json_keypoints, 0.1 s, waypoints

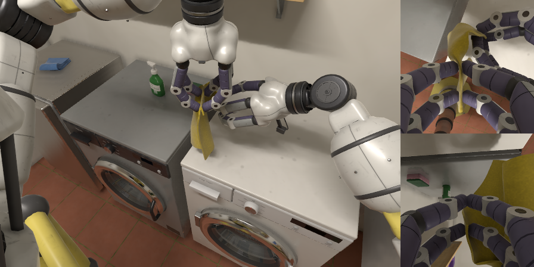R 716 238 194, -14 86 -48, -99 -16 0, 0, tips 29 -9 235, 29 9 235, -29 12 232, -29 -14 232. L 619 223 294, 11 8 -99, 60 -80 0, 2, tips 31 0 232, 29 -28 232, -29 -25 232, -29 1 231. Camera 230 -129 704, 49 48 -73, 67 -74 -4
{"right": {"points": [732.7, 134.3, 251.9, 725.6, 239.7, 194.0, 705.8, 236.4, 194.0], "thumb": [29.5, -9.3, 234.8], "index": [29.5, 9.3, 235.1], "middle": [-29.5, 11.9, 232.2], "ring": [-29.5, -13.6, 232.1]}, "left": {"points": [606.3, 213.7, 413.3, 625.8, 214.1, 294.4, 612.7, 231.7, 294.3], "thumb": [30.8, 0.0, 232.0], "index": [29.5, -27.5, 231.7], "middle": [-29.5, -25.4, 232.1], "ring": [-29.5, 0.6, 231.4]}}

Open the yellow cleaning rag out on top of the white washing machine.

{"right": {"points": [723.8, 89.8, 261.2, 716.2, 195.8, 204.7, 696.5, 192.5, 204.6], "thumb": [29.5, 15.4, 222.5], "index": [29.5, -27.1, 215.7], "middle": [-29.5, -17.5, 217.5], "ring": [-29.5, 15.2, 218.3]}, "left": {"points": [601.6, 213.3, 407.3, 617.6, 210.3, 288.0, 609.9, 228.8, 288.2], "thumb": [29.3, -18.6, 221.7], "index": [29.5, 0.0, 221.0], "middle": [-29.5, 2.6, 220.5], "ring": [-29.5, -26.8, 215.7]}}
